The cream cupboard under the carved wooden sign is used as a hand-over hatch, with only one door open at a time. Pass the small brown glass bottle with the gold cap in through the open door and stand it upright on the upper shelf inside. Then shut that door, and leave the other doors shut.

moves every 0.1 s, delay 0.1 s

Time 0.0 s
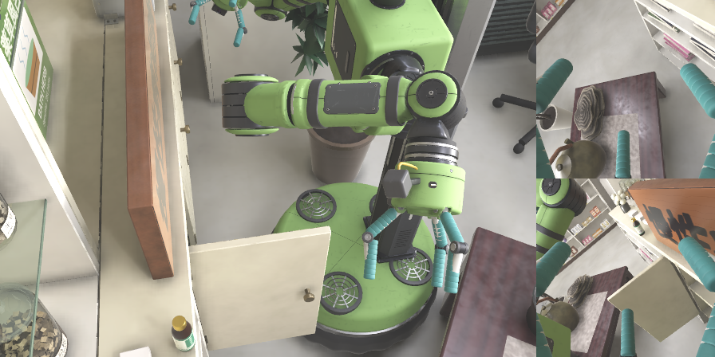C552 R479670480483507402401502517102e506721575 L545651327485552416402505520102e495649402

hold
R500497500 L500497500
R500490500e499490500 L500490500e500490500
R500481500e499481500 L500480500e500481500
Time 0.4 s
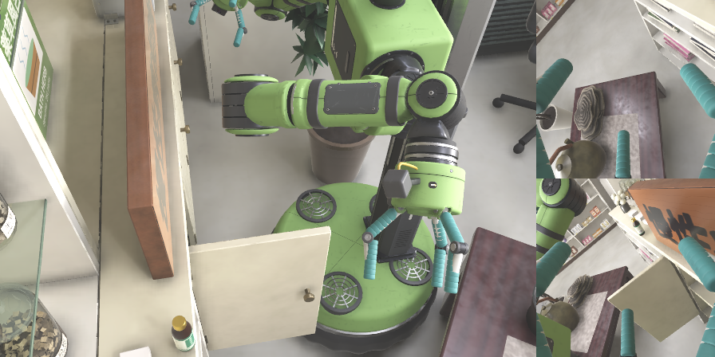C552 R479669480483507402401502517102e506720575 L545651327485552416402506520102e495648402

R500472500e498472500 L500472500e501472500
R500468500e497469500 L501468500e501469500
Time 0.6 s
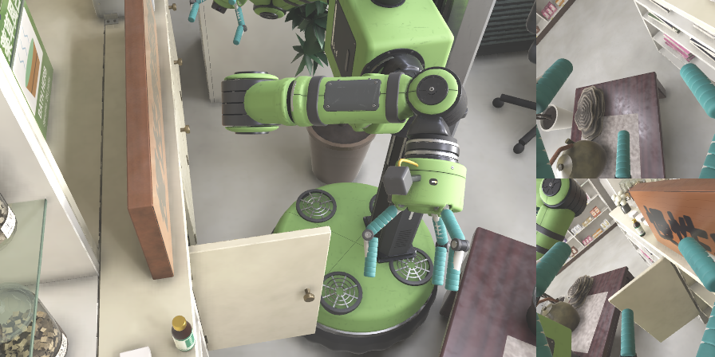C552 R479666480483507402401502517102e506717575 L545647327485552416402506520102e496644402

R500468500e498469500 L501469500e501470500
R500475500e503474500 L500474500e499473500
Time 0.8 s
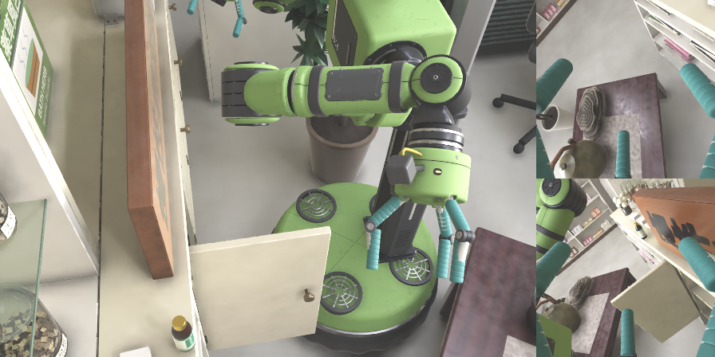C552 R479661480483507402401502517102e505711575 L545642327485552416402505520102e496639402

R500484500e505483500 Le499482500
R500493500
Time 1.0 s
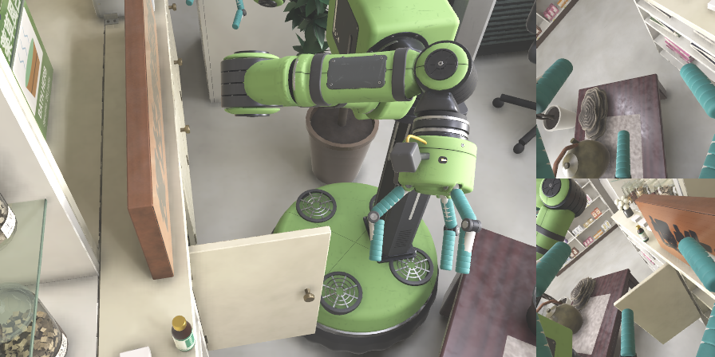C552 R479657480483507402401502517102e506708575 L545638327485552416402505520102e496636402

hold
hold
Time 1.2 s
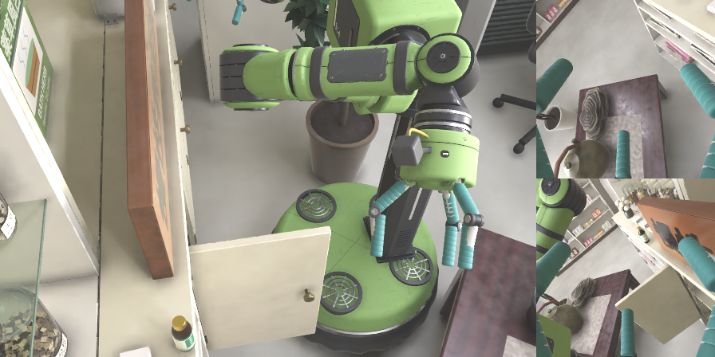C552 R479656480483507402401502517102e507707575 L545637327485552416402505520102e495635402

hold
L500499500
L501499499499500498500
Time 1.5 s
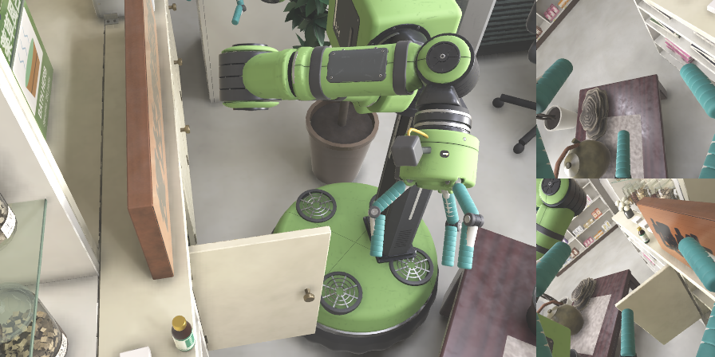C552 R479656480483507402401502517102e506707575 L545637327485552416402506520102e495635402

L501498498498501495500
L502496496496502491500e499511493
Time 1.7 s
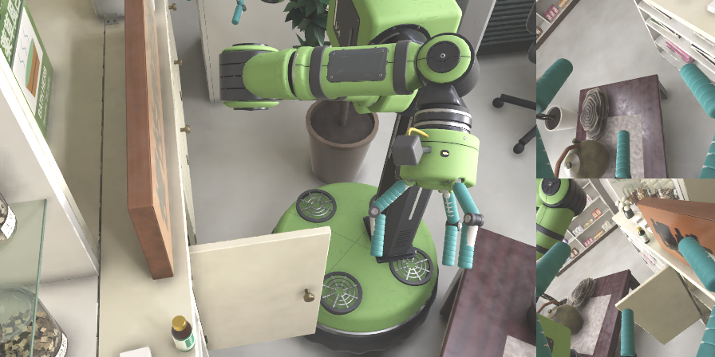C552 R479656480483507402401502517102e506707575 L545637327486551415402506520102e495635402

L503494494494504486500e498516490
L504492491491505480500e500521486
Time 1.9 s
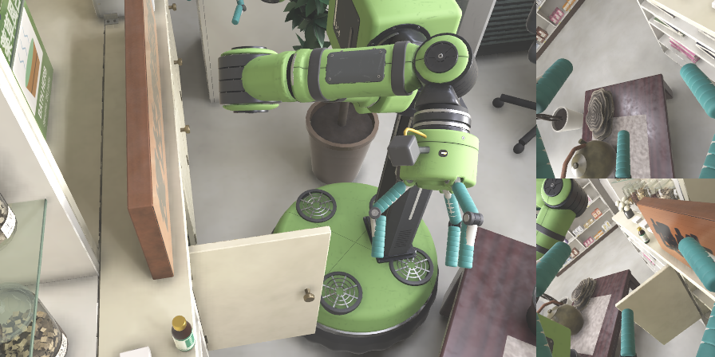C552 R479656480483507402401502517102e506707575 L546636326487550415403511521102e495636402

L505490489489506475500e499528484
L505487488487507470500e500532482
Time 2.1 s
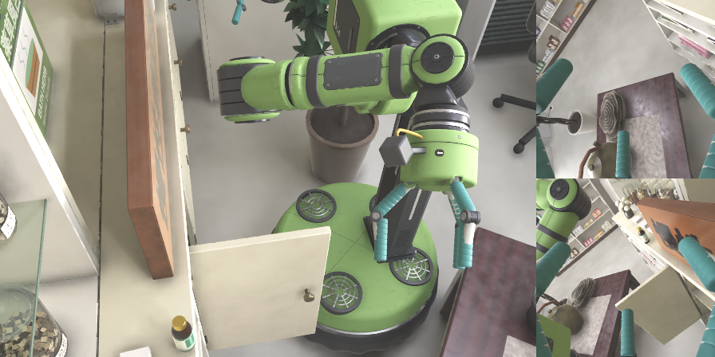C552 R479656480483507402401502517102e506707575 L546635325490547413405523523102e495639400

L504484488486508464500e502538479
L502480488485509458500e505541477
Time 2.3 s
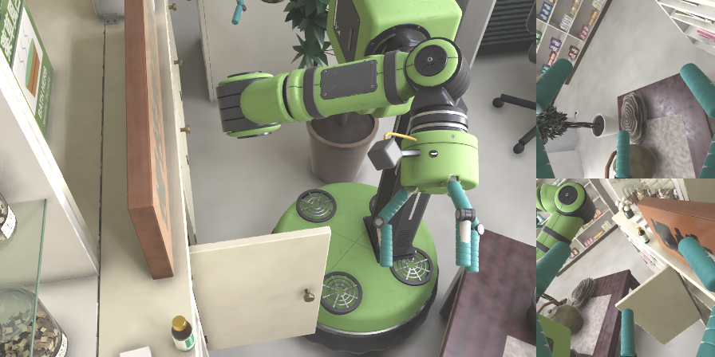C552 R479656480483507402401502517102e506707575 L547633323494542410411539524102e495644397

L499477489483510453500e508545476
L495473490482511447500e512547475
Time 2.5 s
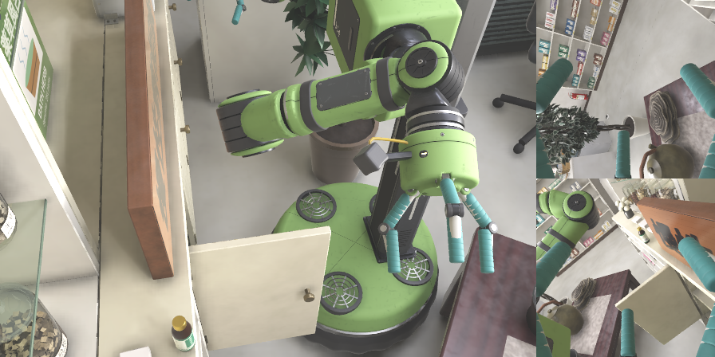C552 R479656480483507402401502517102e507707575 L547630321498535407424560524102e495650394

L490470492482511442500e515551474
L483468494481511436500e521552473
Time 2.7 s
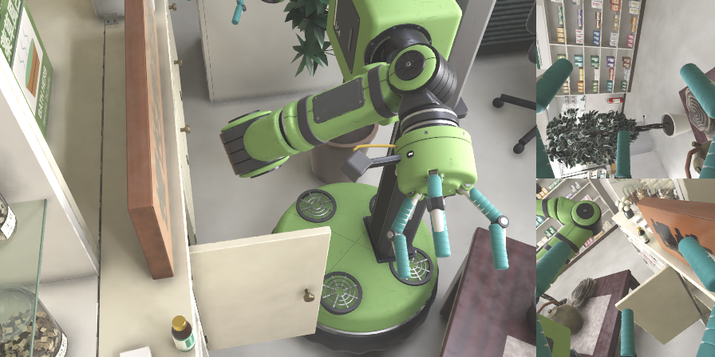C552 R479656480483507402401502517102e506707575 L546625319502523403452586520102e498661388

L475468496481511431500e526555472
L466470499480511426500e532554473
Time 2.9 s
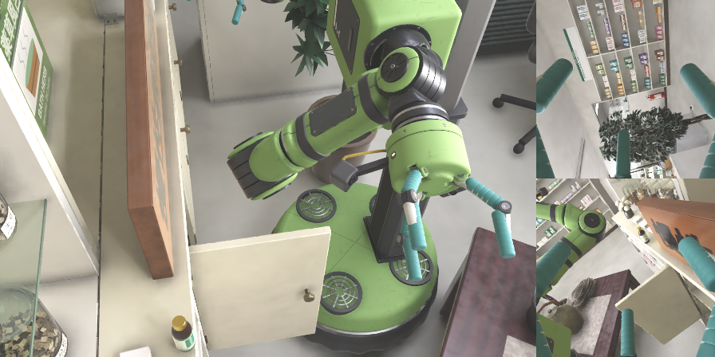C552 R479656480483507402401502517102e506707575 L544621318502515401477596514102e499665385

L456472503479510422500e538552473
L446478507479510419500e542549474
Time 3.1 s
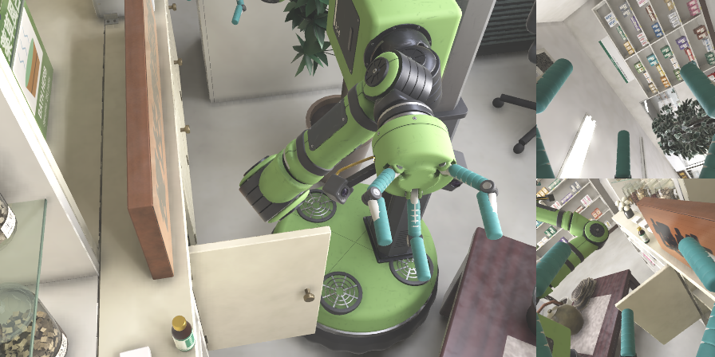C552 R479656480483507402401502517102e506707575 L539616318500503400517598503102e504673381

L437485510478510416500
L429495513477510414500
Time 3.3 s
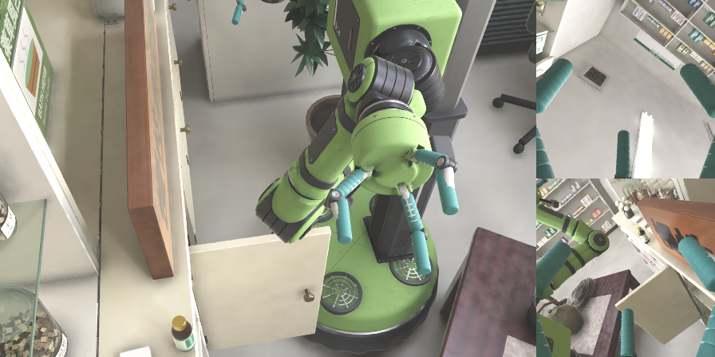C552 R479656480483507402401502517102e506707575 L528612320491490401566574487102e513685375

L423507516476510412500
L419521520475511412500
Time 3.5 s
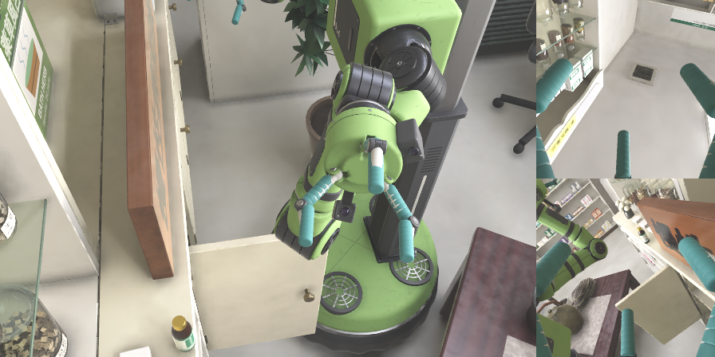C552 R479656480483507402401502517102e506707575 L517612322480483404591534475102e521690371

L418535523474512412500
L420548525473513413500e556516483
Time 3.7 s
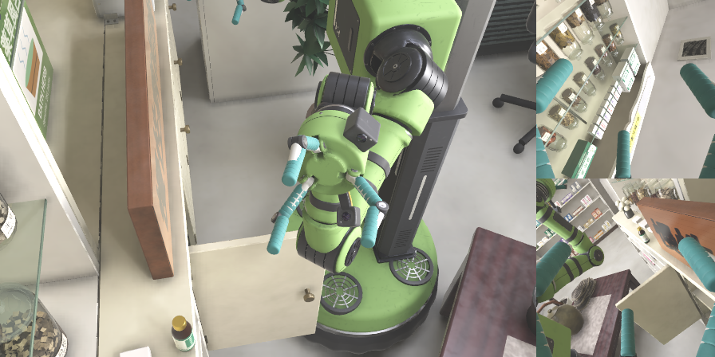C552 R479656480483507402401502517102e506707575 L504616326466483408594485469102e530694367

L425561527473515415500e554510484
L433571528473517417500e551504486
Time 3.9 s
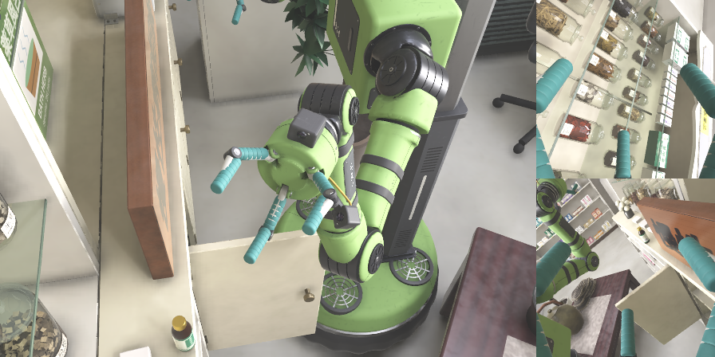C552 R479656480483507402401502517102e506707575 L492624330453488413574440468102e539696365

L442580529473519421500e549499487
L453586529474520425500e545494488
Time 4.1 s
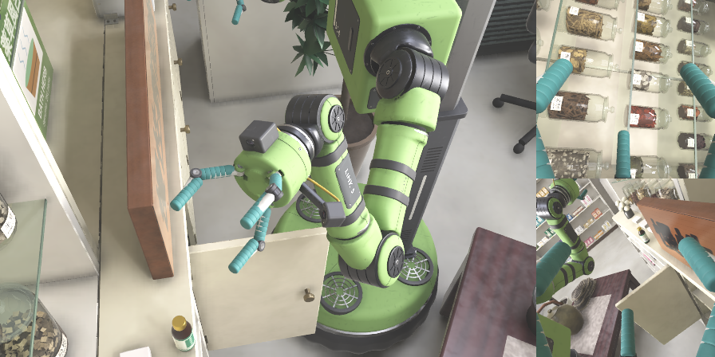C552 R479656480483507402401502517102e506707575 L484633334444495417547416473102e543697363

L464590529476522429500e541491489
L475590528478522434500e536488490
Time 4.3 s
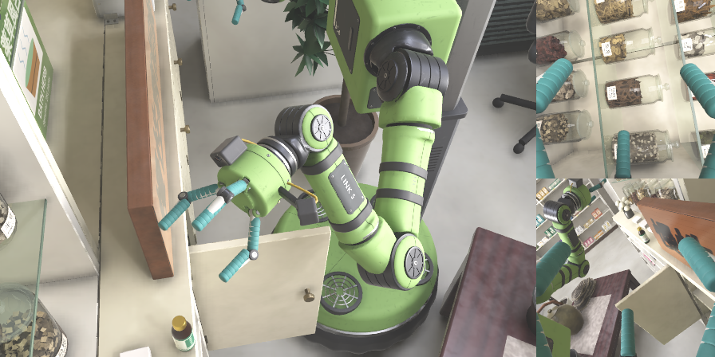C552 R479656480483507402401502517102e507707575 L477646338436508423508402484102e550696361

L485588526481523439500e531486491
L494584525483523444500e527485492
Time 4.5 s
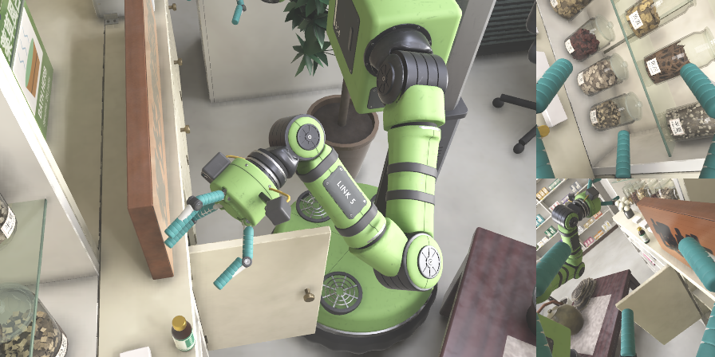C552 R479656480483507402401502517102e507707575 L472664344433526431464407501102e559694359

L501577523486522450500e522485493
L506569521488520456500e518486494
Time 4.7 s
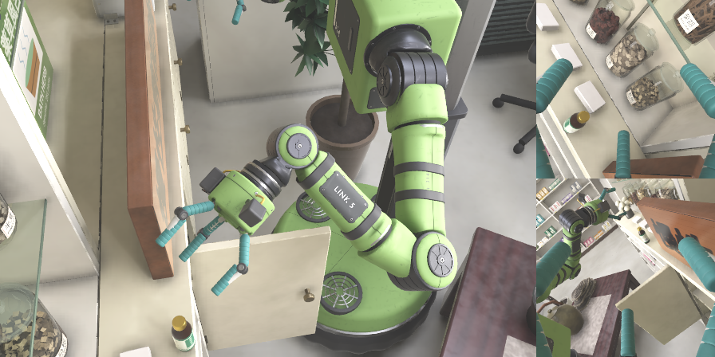C552 R479656480483507402401502517102e506707575 L472673346433536435445418512102e561693358

L509560518491518462500e514487495
L511550515493516468500
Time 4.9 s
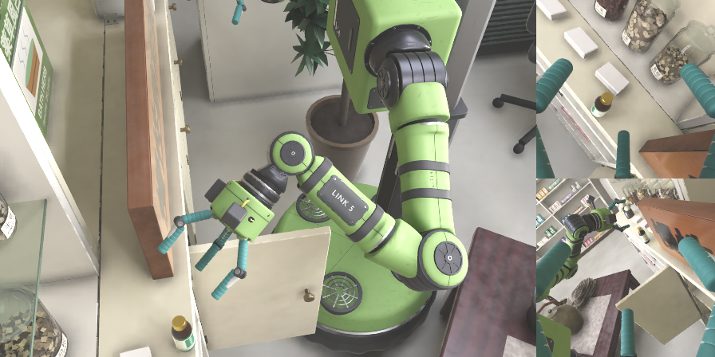C552 R479656480483507402401502517102e506707575 L473684350436546439429434524102e564690357

L511540512495513475500
L509529509497510481500
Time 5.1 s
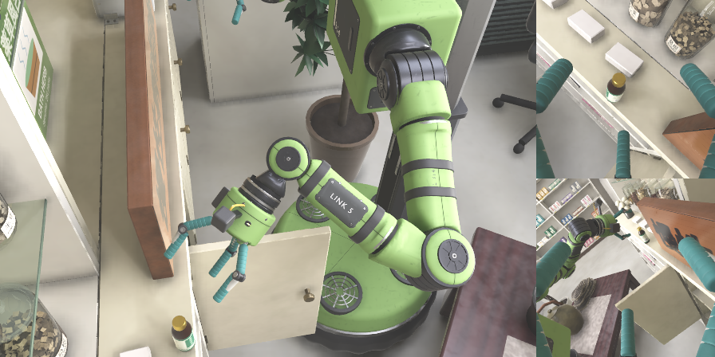C552 R479656480483507402401502517102e507707575 L474692352440555442421448533102e566688356

L507519506498507488500
L504510503
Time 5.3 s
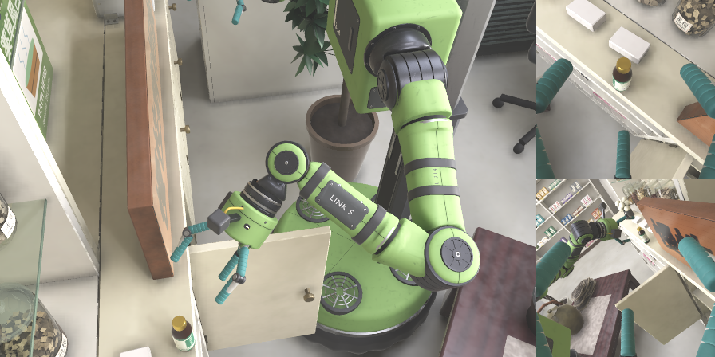C552 R479656480483507402401502517102e507707575 L476697354442560444418457539102e567687356

hold
hold
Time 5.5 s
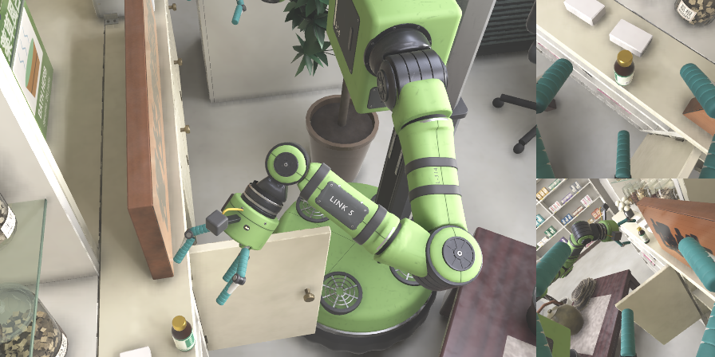C552 R479656480483507402401502517102e507707575 L477698354443561445418460541102e568686356

hold
L496510496501502499463
L492519491503504497500
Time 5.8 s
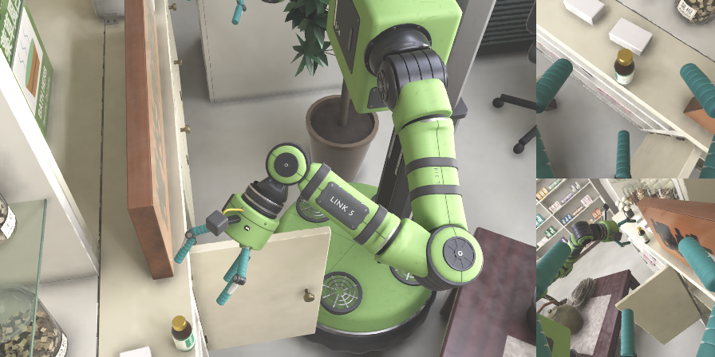C552 R479656480483507402401502517102e507707575 L477699354443561445418460541102e568686356

L488530486504505496500
L486534483504506496500
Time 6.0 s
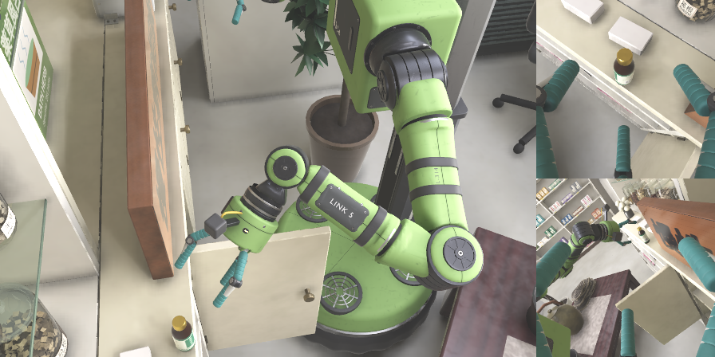C552 R479656480483507402401502517102e507707575 L476701353443562446418461542082e569687356

L486537483504506496500e502510504
L486536484503506496500e500510504
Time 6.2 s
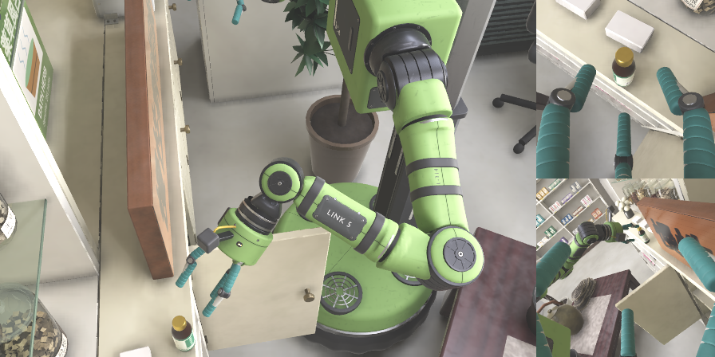C552 R479656480483507402401502517102e507707575 L474706351443565449418462543065e569688356

L487533486503505497500
L487529488502504498500
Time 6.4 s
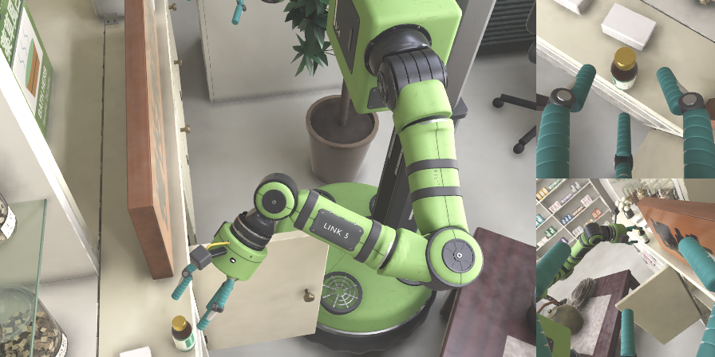C552 R479656480483507402401502517102e506707575 L471713347443568453419463545065e569690357

L489525490
L491520492501502499500
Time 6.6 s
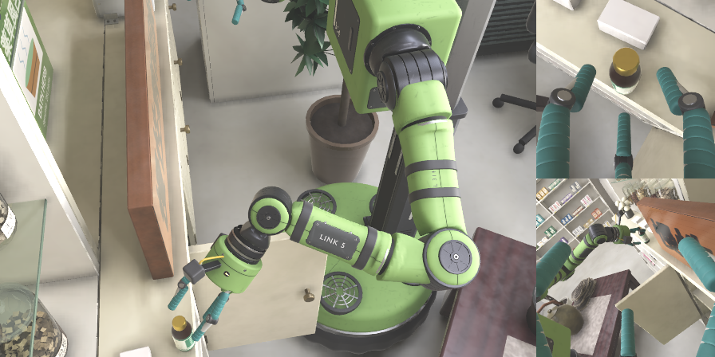C552 R479656480483507402401502517102e506707575 L469716346443569455419464546065e569690357

L494513495
L497507497
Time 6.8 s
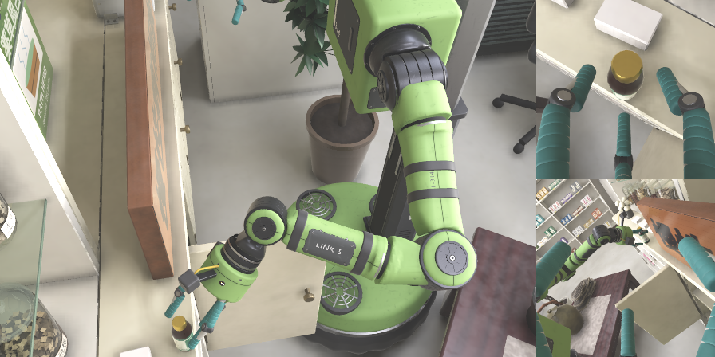C552 R479656480483507402401502517102e506707575 L468720345443569456419464547065e568691358

hold
L500501500500500500466
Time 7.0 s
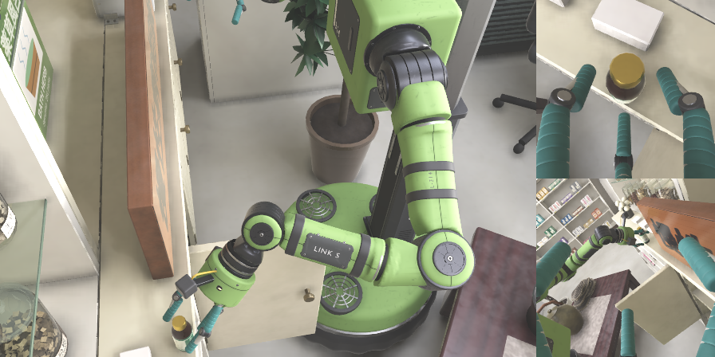C552 R479656480483507402401502517102e506707575 L467722344443570456420464548065e568692358

hold
hold
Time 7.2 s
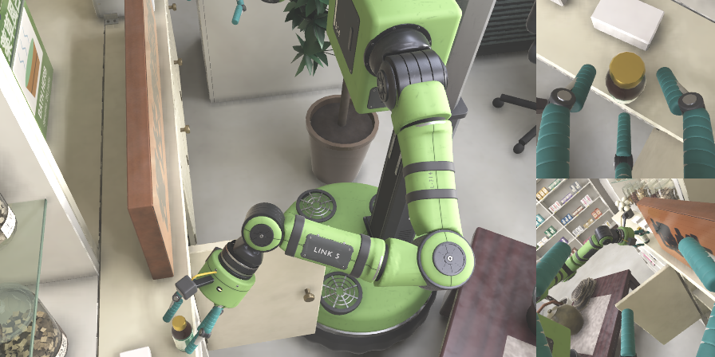C552 R479656480483507402401502517102e506707575 L467722344443570456420464548054e568692358

hold
L500499500
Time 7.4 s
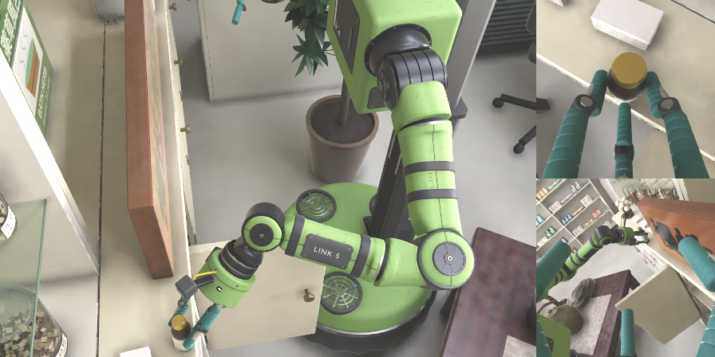C552 R479656480483507402401502517102e506707575 L467722344443570456420464548039e568692358

L501492500
L502485501
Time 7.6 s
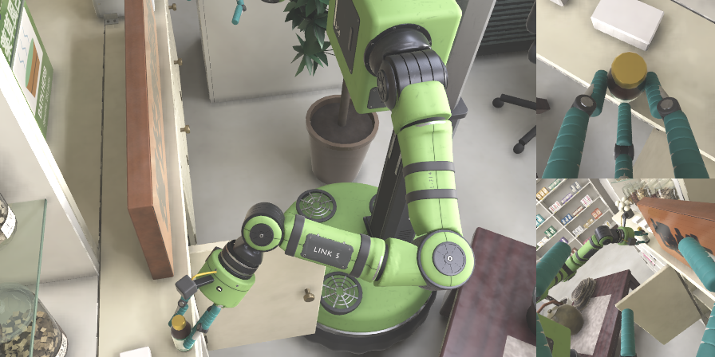C552 R479656480483507402401502517102e506707575 L467722344443570456420464548038e568692358

L505478503500500500490
L508476506
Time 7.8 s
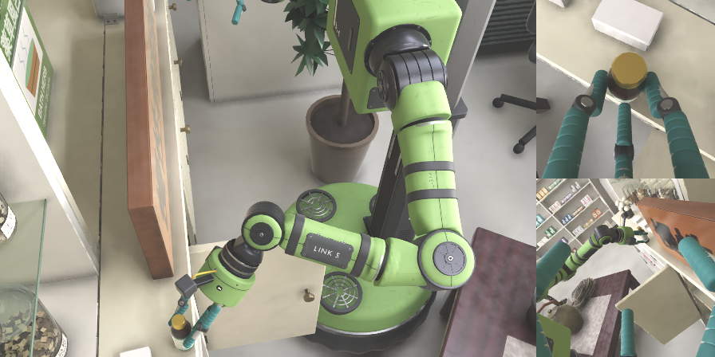C552 R479656480483507402401502517102e506707575 L467720344443570457420464548038e568691358

L511478509
L512481510
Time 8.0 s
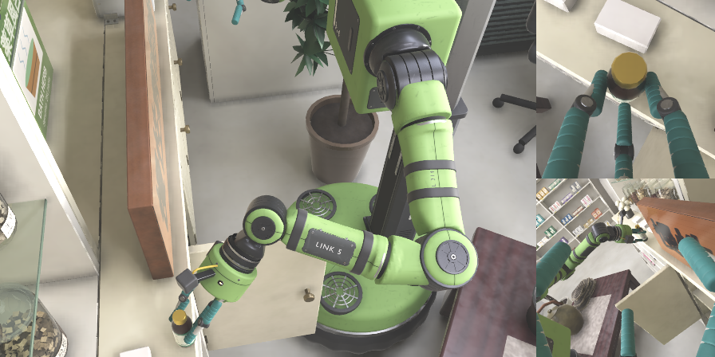C552 R479656480483507402401502517102e506707575 L468717345443570457420464547038e568689357

L510488508
hold
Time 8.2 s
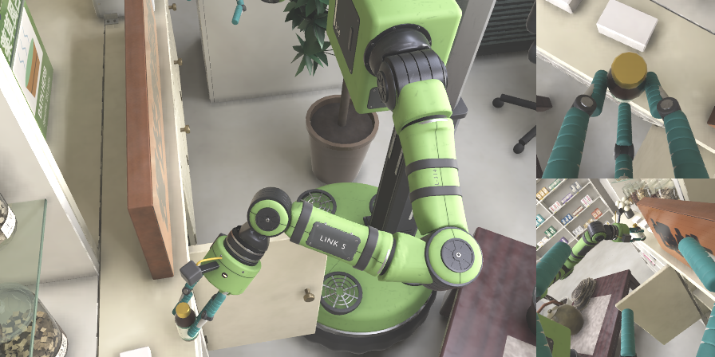C552 R479656480483507402401502517102e506707575 L470713347443570457420464548038e570687356

hold
hold
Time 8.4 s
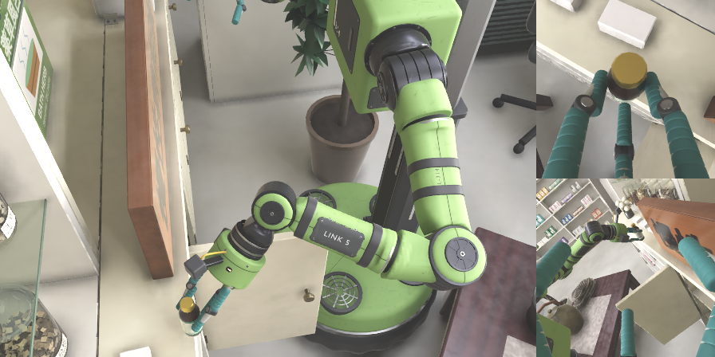C552 R479656480483507402401502517102e506707575 L471712347443570457420464548038e570687356

hold
L500498508500505500500
L499496516501510499500
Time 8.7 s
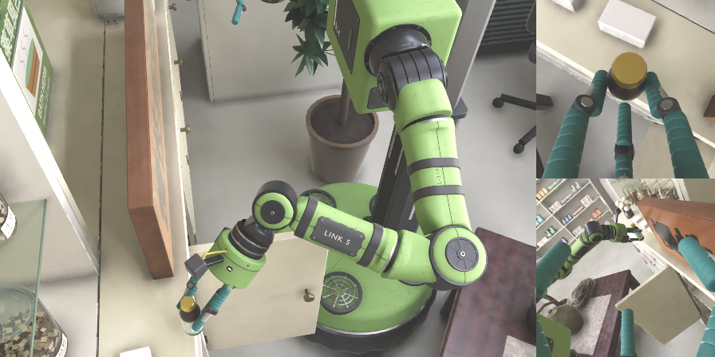C552 R479656480483507402401502517102e506707575 L471712347443570457420464548038e570687356

L499495526501516499500
L499496533501520498500e508502502
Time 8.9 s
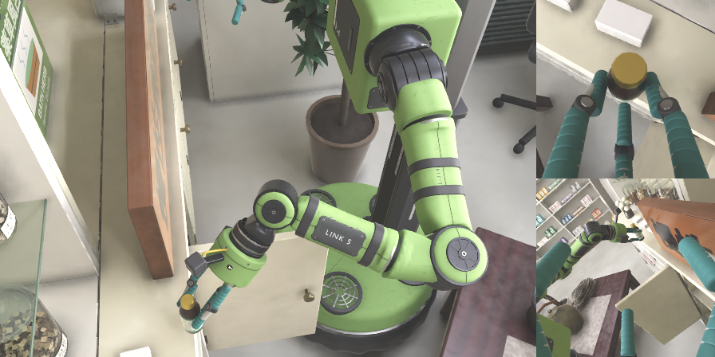C552 R479656480483507402401502517102e506707575 L471712349442570459421464550038e571687356

L500498537501523499500
L500499540500525499500
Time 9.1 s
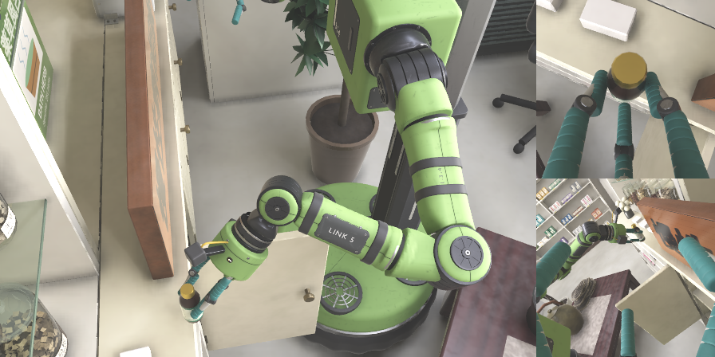C552 R479656480483507402401502517102e507707575 L471711355438571467428465560038e573687357

L501501540500525500500
L502503541500525500500
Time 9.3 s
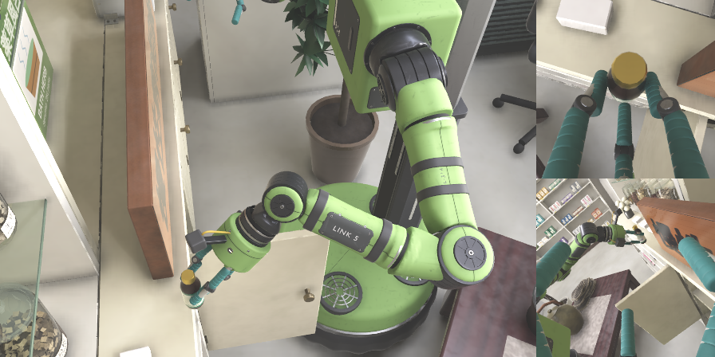C552 R479656480483507402401502517102e507707575 L471711361434571476437465569038e574688357

L503506542500525501500
L503508543500525501500
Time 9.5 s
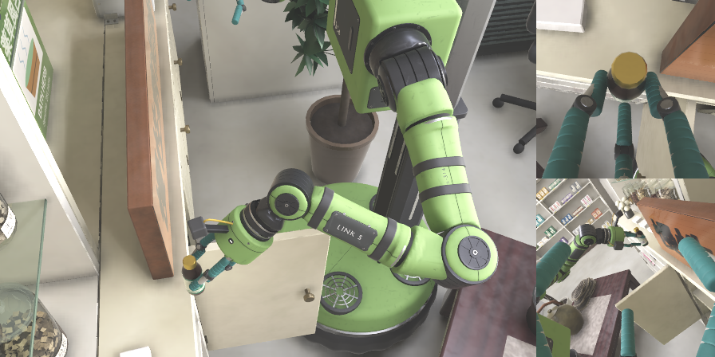C552 R479656480483507402401502517102e507707575 L472711367432571485446465577038e576688358

L504510545500526502500
L505513548500525502500
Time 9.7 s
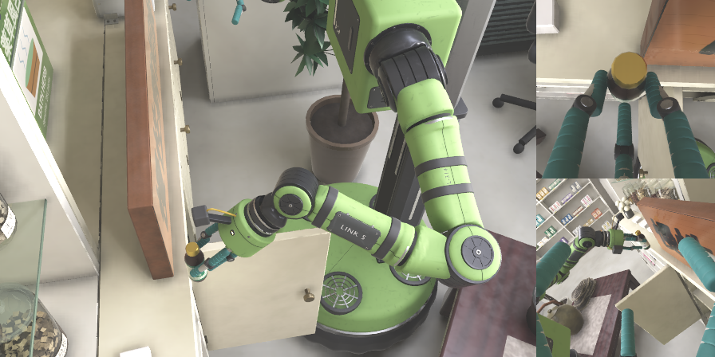C552 R479656480483507402401502517102e507707575 L472712372430571492455465582038e577689358

L506518554501525503500e508510506
L506522559501524504500e506512507
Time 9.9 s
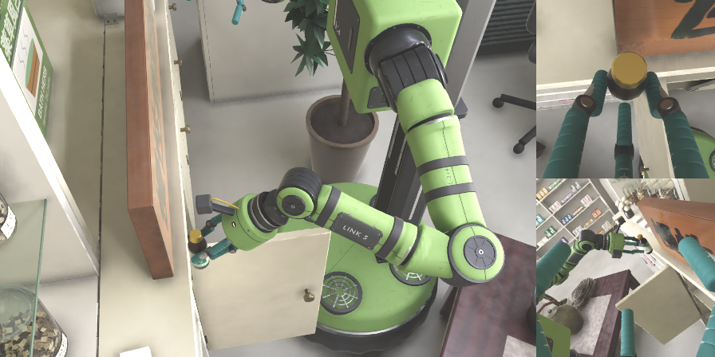C552 R479656480483507402401502517102e507707575 L473714382429570504470465589038e579690359

L507528563501521505500e504517509
L507533564501518505500e502523513
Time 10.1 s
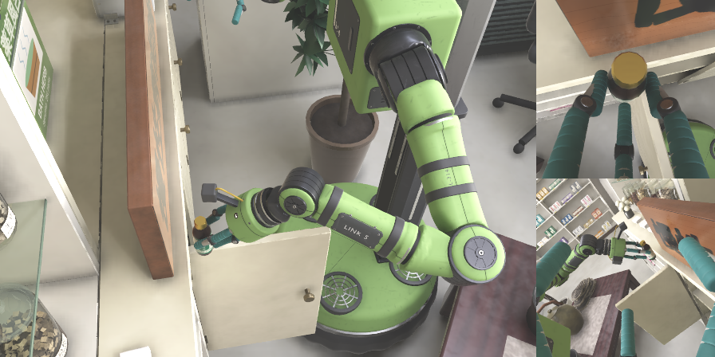C552 R479656480483507402401502517102e506707575 L474717388429569511479464591038e580691360

L506540561501512504500e501534520
L504546556502506504500e501546531
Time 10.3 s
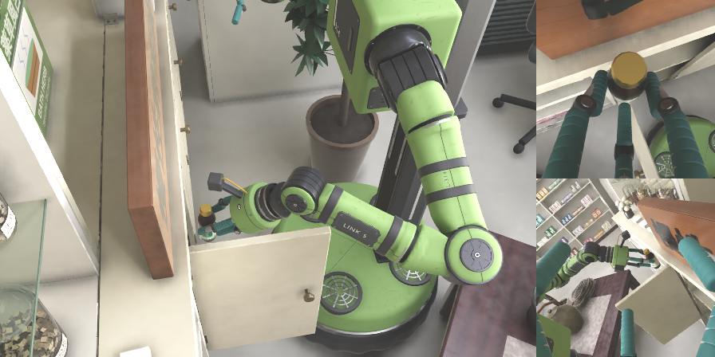C552 R479656480483507402401502517102e506707575 L475722398428567519490463593038e580694361

L502552551502499503500e502555543
L500556546501494502500e505560555
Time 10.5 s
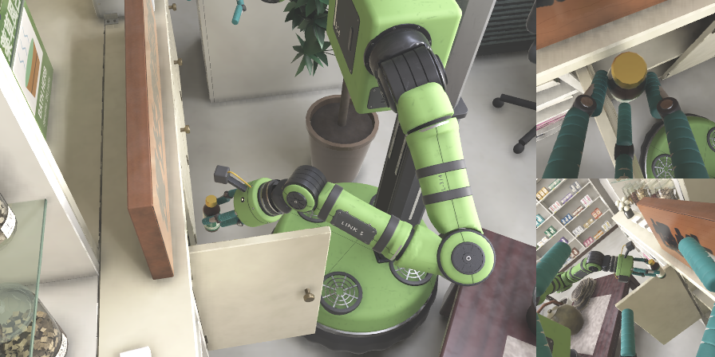C552 R479656480483507402401502517102e506707575 L476729407428566523495463593038e580701365

L498559541500490500500e506559565
L496562538500487499500e507554574
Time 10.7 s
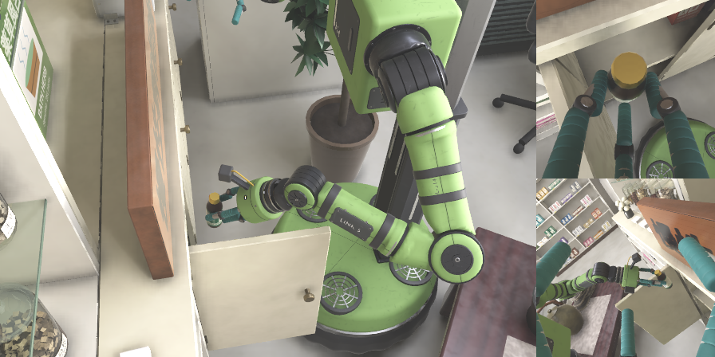C552 R479656480483507402401502517102e506707575 L476738415427564522494462592038e581710373

L493564534500484499500e506548579
L490565531500482499500e503540582
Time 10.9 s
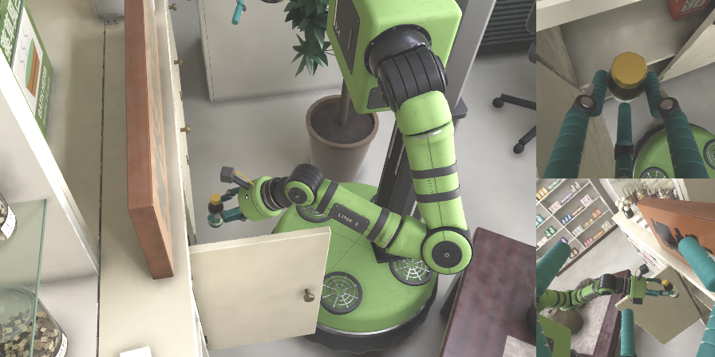C552 R479656480483507402401502517102e506707575 L476747420426565517488462592038e582719383

L486565528500482498500e496533581
L480564524500482498500
